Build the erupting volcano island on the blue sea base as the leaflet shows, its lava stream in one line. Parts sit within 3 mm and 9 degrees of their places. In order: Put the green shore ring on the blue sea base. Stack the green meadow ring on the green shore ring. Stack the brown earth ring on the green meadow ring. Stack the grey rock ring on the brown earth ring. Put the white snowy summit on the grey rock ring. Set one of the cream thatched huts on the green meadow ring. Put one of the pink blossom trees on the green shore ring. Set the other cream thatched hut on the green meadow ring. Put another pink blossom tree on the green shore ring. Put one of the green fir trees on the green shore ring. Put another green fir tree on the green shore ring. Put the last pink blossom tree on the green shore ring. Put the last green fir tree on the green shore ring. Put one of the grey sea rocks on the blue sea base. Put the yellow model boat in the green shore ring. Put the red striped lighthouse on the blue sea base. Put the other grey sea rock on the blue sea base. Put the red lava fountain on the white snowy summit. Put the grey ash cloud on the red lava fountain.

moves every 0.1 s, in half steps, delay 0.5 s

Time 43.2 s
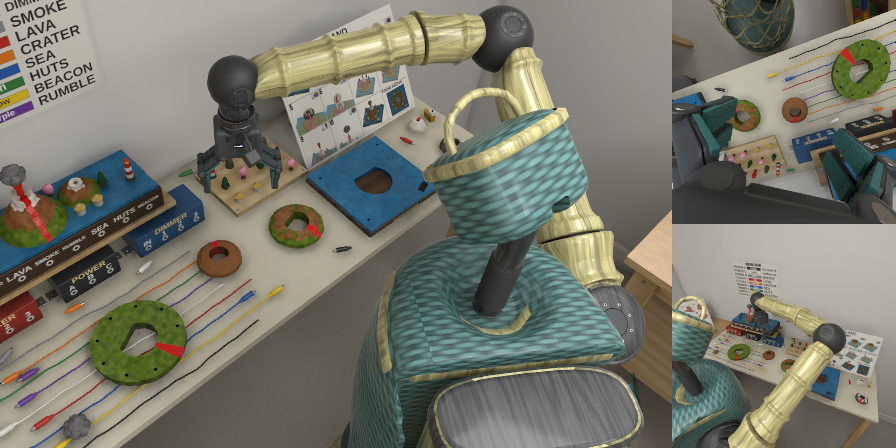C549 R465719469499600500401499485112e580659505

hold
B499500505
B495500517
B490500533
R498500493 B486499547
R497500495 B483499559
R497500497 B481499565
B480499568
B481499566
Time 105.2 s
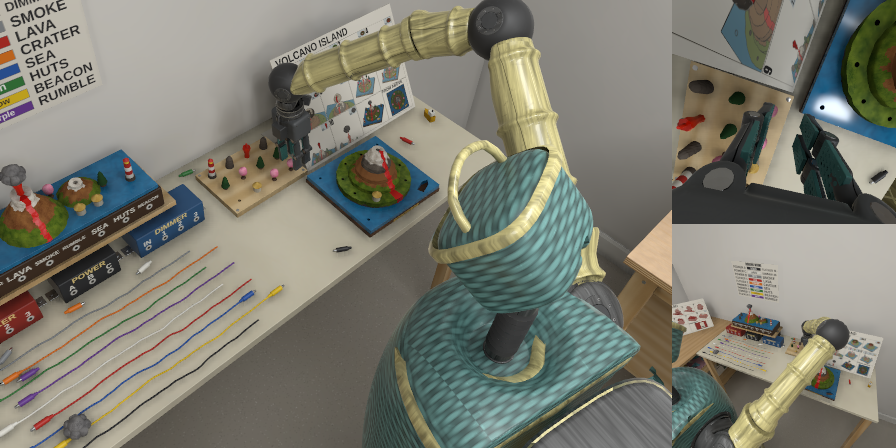C549 R487776549507600507571500430037e580655508

hold
hold
hold
hold
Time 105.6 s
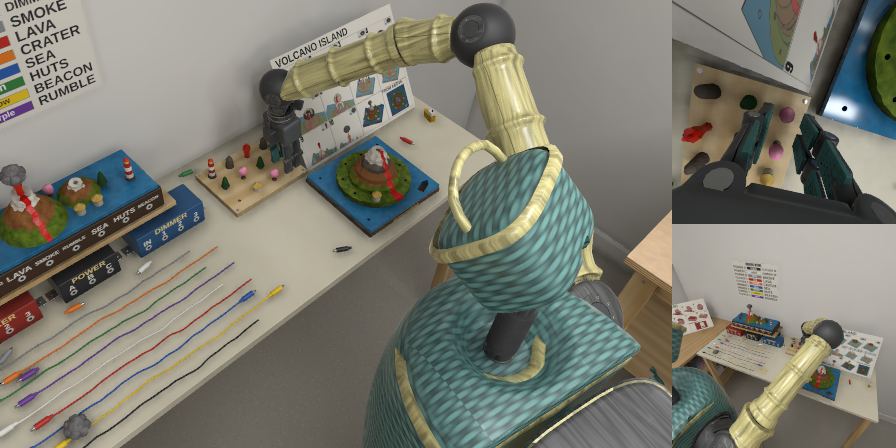C549 R483782551507599508569501428037e573661509

hold
R502500500
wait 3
R498508500
R498518500
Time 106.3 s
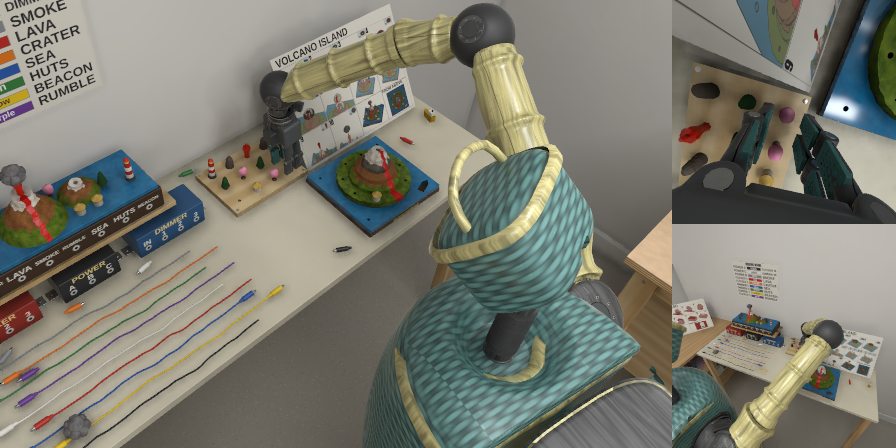C549 R483782551507599508569501428037e573660509

R498522500
R498518500
R500510500
R500504500
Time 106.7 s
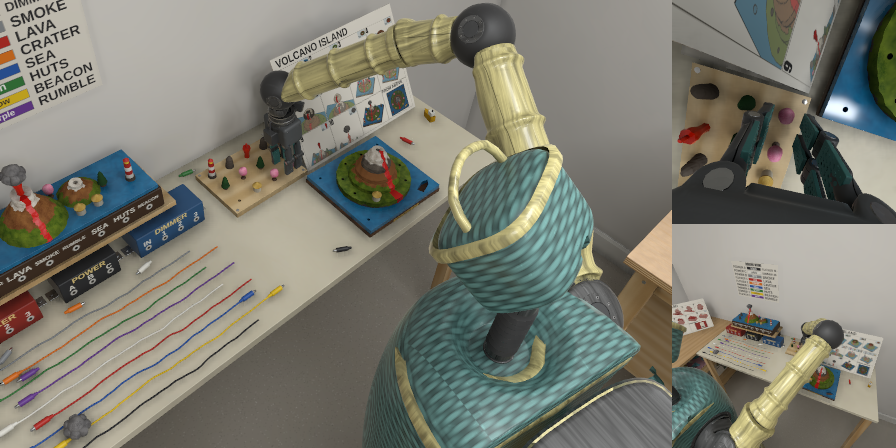C549 R483782551507599508569501428037e573660509

R500502498
R500502498498500500478
hold
hold
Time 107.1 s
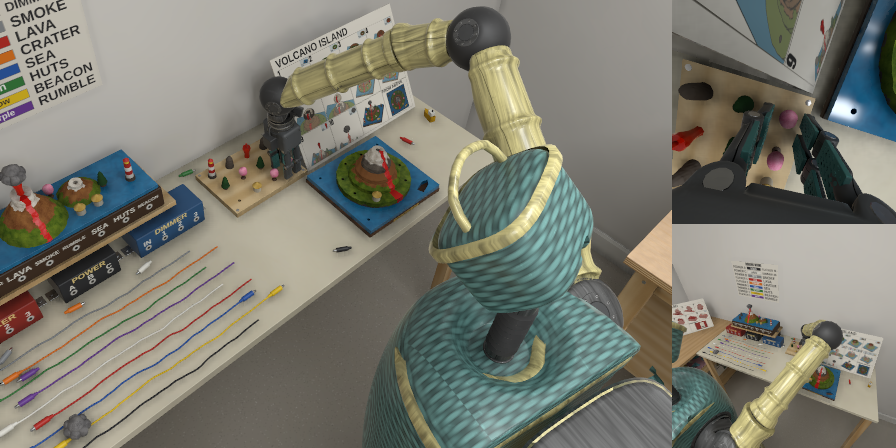C549 R483786551507599508569501428037e572663510

hold
hold
hold
R500490500
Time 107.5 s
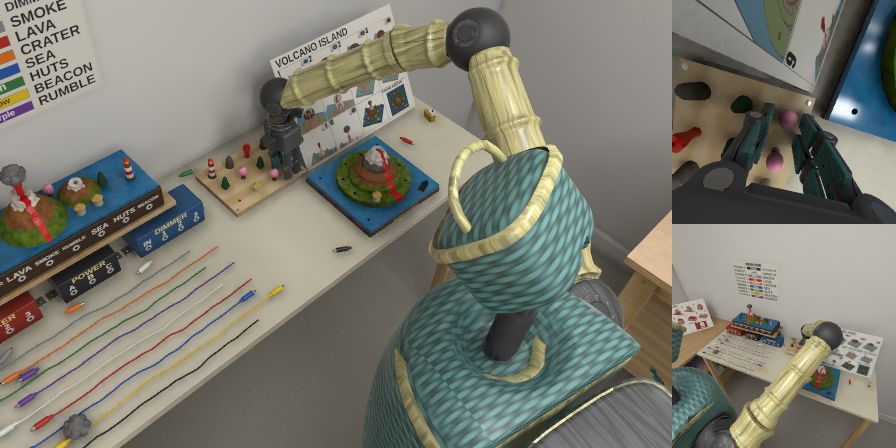C549 R483787551507600507569500428027e572663510

R500474500
R508460494
R525452483500498500500
R548450473500496500500
R572460458500492500500
R589470448500490500500
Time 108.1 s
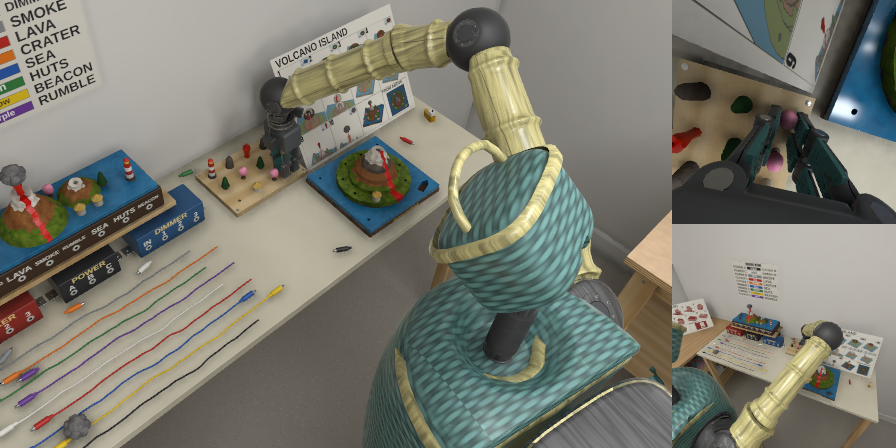C549 R483786551507600507569500428019e572663510

R594478443499490498500
R594482443499490498500
R594488445499490498500
R587494449498490500500
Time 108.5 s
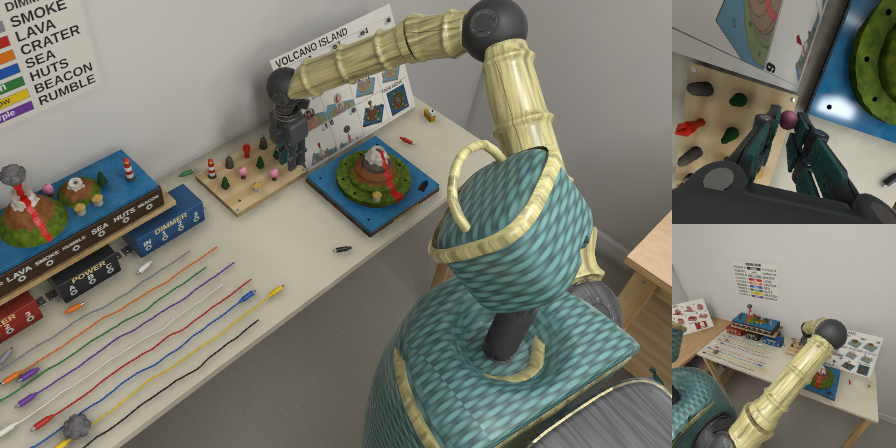C549 R489777548506599508570501429019e580655508

R570502458498494500500
R544514472
R519524488
R503522497500498498500
